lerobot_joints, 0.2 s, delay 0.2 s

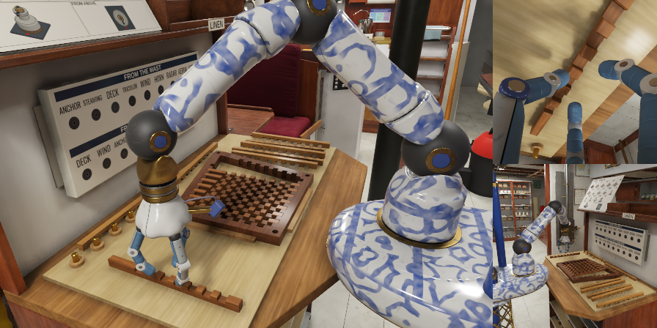R joints -9 41 39 93 -29 56 -32, 465 294 58, 0 1 -100, 2 100 1, 42, tips 0 -16 147, 31 18 146, -31 18 147. Torso joints 549. Base. Camera 143 676 487, 37 -83 -43, -92 -39 -2
{"j1.pos": -8.9, "j2.pos": 41.3, "j3.pos": 38.6, "j4.pos": 93.4, "j5.pos": -29.5, "j6.pos": 55.7, "j7.pos": -31.6, "grip.pos": 30, "thumb_x.pos": 0.0, "thumb_y.pos": -15.6, "thumb_z.pos": 146.9, "index_x.pos": 31.1, "index_y.pos": 18.1, "index_z.pos": 146.3, "middle_x.pos": -31.3, "middle_y.pos": 18.0, "middle_z.pos": 146.6, "t1.pos": 549.1, "forward.pos": 0.0, "left.pos": 0.0, "turn_left.pos": 0.0}

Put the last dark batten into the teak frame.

{"j1.pos": -9.5, "j2.pos": 42.0, "j3.pos": 37.9, "j4.pos": 93.5, "j5.pos": -29.9, "j6.pos": 55.2, "j7.pos": -30.8, "grip.pos": 30, "thumb_x.pos": 0.0, "thumb_y.pos": -15.6, "thumb_z.pos": 146.9, "index_x.pos": 31.4, "index_y.pos": 17.9, "index_z.pos": 146.4, "middle_x.pos": -31.1, "middle_y.pos": 17.9, "middle_z.pos": 146.6, "t1.pos": 549.1, "forward.pos": 0.0, "left.pos": -0.1, "turn_left.pos": 0.0}
